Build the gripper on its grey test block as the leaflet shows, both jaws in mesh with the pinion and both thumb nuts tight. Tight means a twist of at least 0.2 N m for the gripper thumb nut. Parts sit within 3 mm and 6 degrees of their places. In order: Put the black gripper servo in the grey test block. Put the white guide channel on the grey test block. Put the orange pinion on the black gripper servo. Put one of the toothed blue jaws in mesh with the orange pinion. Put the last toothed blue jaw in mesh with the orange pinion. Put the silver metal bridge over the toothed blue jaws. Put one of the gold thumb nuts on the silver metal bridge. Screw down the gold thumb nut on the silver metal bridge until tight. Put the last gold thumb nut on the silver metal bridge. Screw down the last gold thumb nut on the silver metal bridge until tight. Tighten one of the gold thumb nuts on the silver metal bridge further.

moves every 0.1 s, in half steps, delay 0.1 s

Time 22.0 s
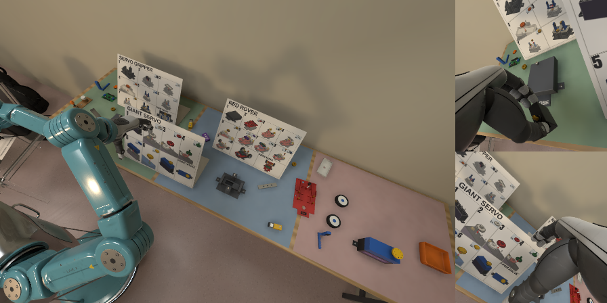C559 R437632330500600500546500589096t515488623i521606624m504606625e453626255 L359704377501600500517500402037t515480624i521428626m504426626e293655369

L472584530e473518505
L477574525
L481558521
L488536513
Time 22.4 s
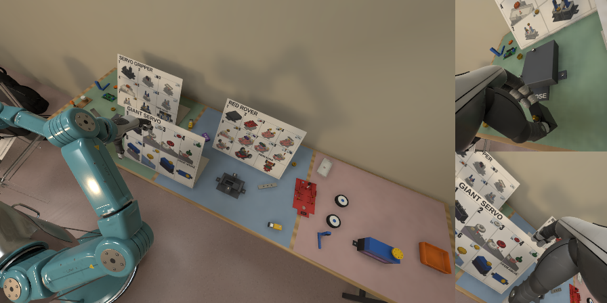C559 R437632330500600500546500589096t515488623i521606624m504606625e453625255 L353722383500600500518500402037t515480624i521428626m504426626e287659370

L494514505
hold
hold
hold
L501510502502502499500
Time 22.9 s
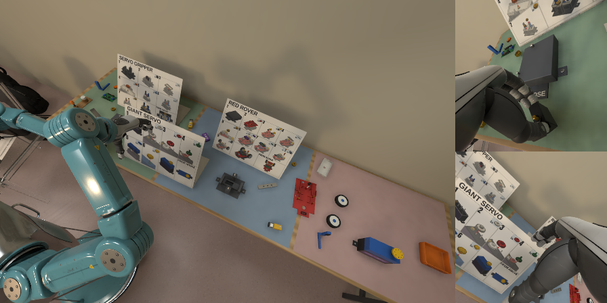C559 R437632330500600500546500589096t515488623i521606624m504606625e453625255 L352723384500600500518500402037t515480624i521428626m504426626e286660370

L501518502504504500500
L501518502
L503510501502500499500
L500506500
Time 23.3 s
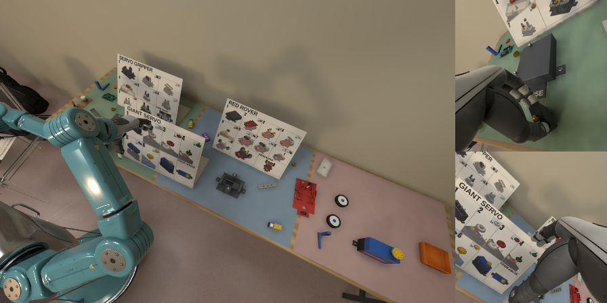C559 R437632330500600500546500589096t515488623i521606624m504606625e453625255 L352726384500600502516502401037t515480624i521428626m504426626e286662370

L500504500
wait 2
Lt500494499i500504499m500503499
Lt501500500i501500500m500501500
Lt500501500i500499500m500499500
Lt500502500i500498500m500498500
Lt500503500i499497500m500497500
Lt500504500i500497500m500496500
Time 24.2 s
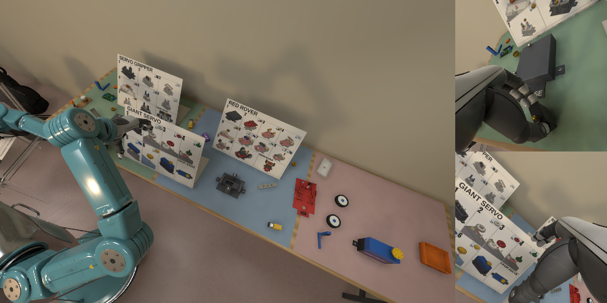C559 R437632330500600500546500589096t515488623i521606624m504606625e453625255 L352727384500600503517502401039t515481624i521427626m504426626e286662370

Lt500510500i500491500m500492500
Lt500510501m500494500
Lt500510500
Lt500502500m500499499
